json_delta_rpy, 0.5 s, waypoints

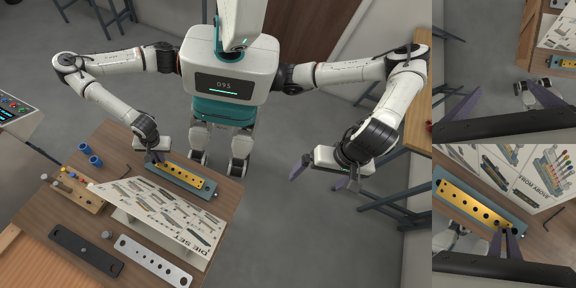R 348 -217 67, 0 0 -100, 16 -99 0, 12. L 407 330 298, 0 0 -100, 0 -100 0, 128. Base. Camera 678 58 910, -47 -6 -88, -19 98 4

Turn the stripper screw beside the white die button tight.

{"right": {"position": {"x": -0.2, "y": 0.1, "z": 0.2}, "rotation": {"roll": 0.0, "pitch": 0.0, "yaw": -61.9}, "grip": 0.00}, "left": {"position": {"x": -0.6, "y": 0.9, "z": -0.3}}, "base": {"forward": -0.6, "left": 0.0, "turn_left": 0.0}}
